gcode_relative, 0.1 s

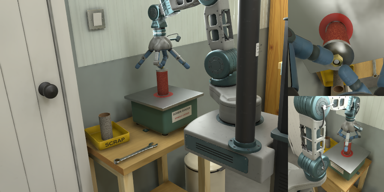R 517 -66 272, -1 0 -100, -49 87 0, 18, tips 0 -18 127, 124 0 139, 0 18 127, -124 0 138. Camera -452 820 566, 75 -59 -30, -64 -77 -8

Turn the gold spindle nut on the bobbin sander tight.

G91 G1 X0.2 Y0.5 Z0.4 A-0.1 B0.1 C9.6 S17.5
